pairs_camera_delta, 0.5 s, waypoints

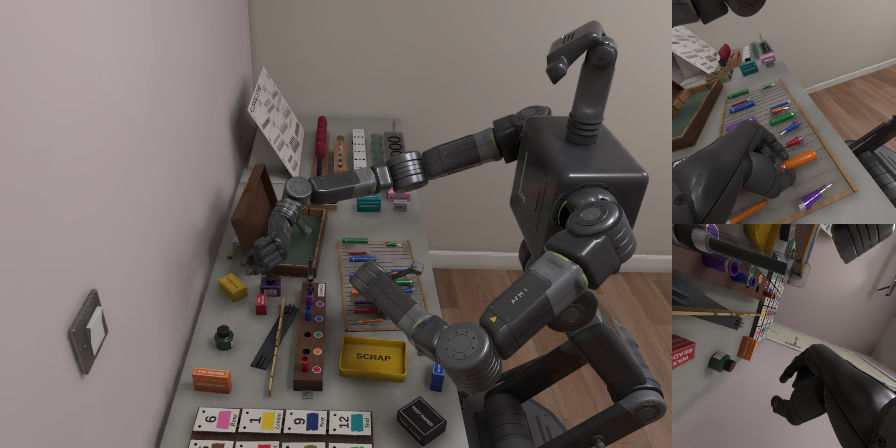R -199 96 1310, -81 55 -19, 49 47 -74, 11, tips 15 28 124, 15 65 125, 7 43 74, -10 40 66, -21 40 59. L 152 205 1423, 36 76 54, 5 56 -83, 6, tips 15 -31 124, 15 -63 125, 7 -43 74, -10 -40 66, -22 -39 59. Base. Camera 980, 2 -83 -56

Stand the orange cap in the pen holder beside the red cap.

R: position x=+0 y=+0 z=+0 grip=+1 thumb thumb_x=+0 thumb_y=+0 thumb_z=+0 index index_x=+0 index_y=+0 index_z=+0 middle middle_x=+0 middle_y=+0 middle_z=+0 ring ring_x=+0 ring_y=+0 ring_z=+0 little little_x=+0 little_y=+0 little_z=+0 | L: position x=+0 y=+1 z=+0 grip=-6 thumb thumb_x=+1 thumb_y=-8 thumb_z=-1 index index_x=+1 index_y=+6 index_z=-2 middle middle_x=+0 middle_y=+0 middle_z=+0 ring ring_x=+0 ring_y=+0 ring_z=-1 little little_x=+0 little_y=+0 little_z=+0 | base forward=+0 left=+0 turn_left=+0.0
